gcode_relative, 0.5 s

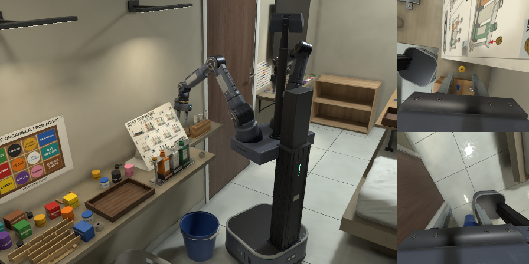R 402 -440 196, 0 0 -100, -100 -4 0, 55. L 488 357 127, -9 19 -98, 92 40 -1, 44. Base. Camera -1305 1409 982, 76 -50 -41, -56 -83 -2

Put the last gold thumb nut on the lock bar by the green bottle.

T2 G91 G1 X-0.1 Y-0.5 Z-40.4
